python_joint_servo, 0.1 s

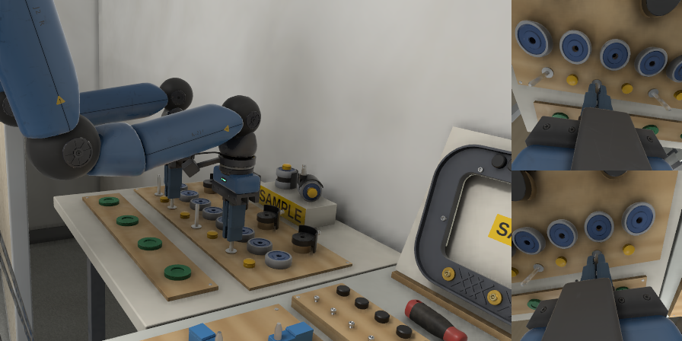R joints -10 9 92 0 -101 10, 486 -144 40, 0 0 -100, 0 -100 0, 6. L joints -14 8 93 0 -101 13, 476 121 40, 0 0 -100, 0 -100 0, 7. Torso joints 755. Base. Camera 19 -932 417, 52 81 -27, 85 -52 7
right.servo_j([-0.175, 0.158, 1.598, -0.002, -1.758, 0.175])
right.gripper.move(0.006)
left.servo_j([-0.236, 0.144, 1.617, -0.001, -1.763, 0.235])
left.gripper.move(0.007)
torso.move(0.755)
base.move(0.000, 0.000, 0.000)

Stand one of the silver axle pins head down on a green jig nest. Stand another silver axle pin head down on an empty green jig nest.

right.servo_j([-0.176, 0.158, 1.611, -0.002, -1.771, 0.175])
right.gripper.move(0.000)
left.servo_j([-0.236, 0.145, 1.625, -0.001, -1.772, 0.235])
left.gripper.move(0.000)
